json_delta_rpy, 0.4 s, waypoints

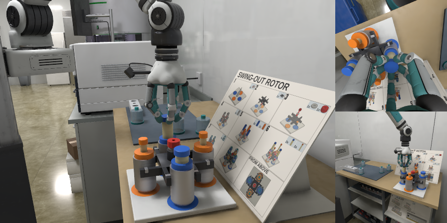R 286 -492 173, -2 0 -100, 100 -6 -2, 29, tips 0 -22 146, 21 -7 146, 13 19 146, -13 18 146, -21 -7 146. Base. Camera -87 -1059 376, 53 80 -27, 83 -56 -3

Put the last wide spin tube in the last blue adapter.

{"arm": {"position": {"x": 0.2, "y": 0.1, "z": -28.2}, "rotation": {"roll": -0.1, "pitch": -0.1, "yaw": 0.0}, "grip": 0.19, "thumb": {"thumb_x": 0.0, "thumb_y": -1.0, "thumb_z": 0.0}, "index": {"index_x": 1.0, "index_y": 0.0, "index_z": 0.0}, "middle": {"middle_x": 0.0, "middle_y": 1.0, "middle_z": 0.0}, "ring": {"ring_x": -1.0, "ring_y": 0.1, "ring_z": 0.0}, "little": {"little_x": -1.0, "little_y": 0.0, "little_z": 0.0}}}
